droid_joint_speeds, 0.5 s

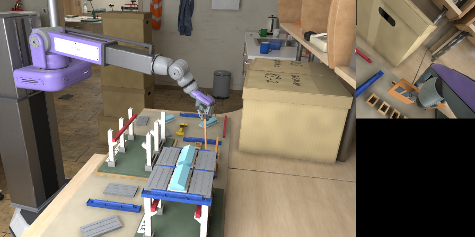R joints 10 85 209 13 -50 -22, 837 -94 186, 0 -1 -100, 99 12 0, 0, tips 15 40 122, 17 56 121, 7 32 71, -8 28 64, -17 31 56. Torso joints 694. Base. Camera 1066 -1262 673, -26 89 -38, 96 29 2

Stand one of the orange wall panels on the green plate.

[0.13, -0.01, -0.223, 0.06, -0.01, -0.16, 1.00, 0.000, 0.000, 0.000, 0.000, 0.000, 0.000, 0.000, 0.000, -0.002, 0.000, 0.002, -0.002, 0.000, 0.000, 0.000, 0.000, 0.000, 0.000, 0.000]
